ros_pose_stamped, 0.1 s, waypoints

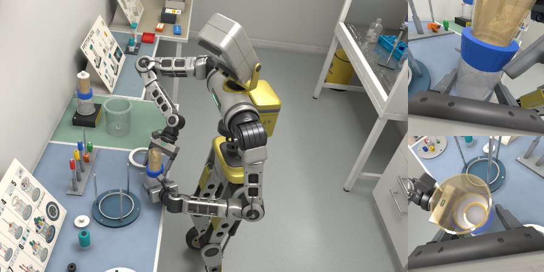R 329 14 914, 44 43 -78, 70 -71 1, 85. L 329 19 836, 22 -91 -36, -97 -24 0, 79. Base. Camera 554 1146 2048, -27 -73 -63, -96 25 12
right_pose: {position: {x: 0.3293, y: 0.0136, z: 0.9135}, orientation: {x: -0.873, y: -0.360, z: -0.305, w: 0.122}}
right_gripper: {position: 0.0854}
left_pose: {position: {x: 0.3293, y: 0.0193, z: 0.8358}, orientation: {x: 0.650, y: -0.509, z: 0.443, w: 0.349}}
left_gripper: {position: 0.0786}
base: {forward: 0.0000, left: 0.0000, turn_left: 0.000}

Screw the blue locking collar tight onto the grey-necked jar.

right_pose: {position: {x: 0.3293, y: 0.0136, z: 0.9115}, orientation: {x: -0.724, y: -0.608, z: -0.249, w: 0.213}}
left_pose: {position: {x: 0.3290, y: 0.0189, z: 0.8353}, orientation: {x: 0.653, y: -0.512, z: 0.438, w: 0.346}}
left_gripper: {position: 0.0708}
base: {forward: 0.0000, left: 0.0000, turn_left: 0.001}
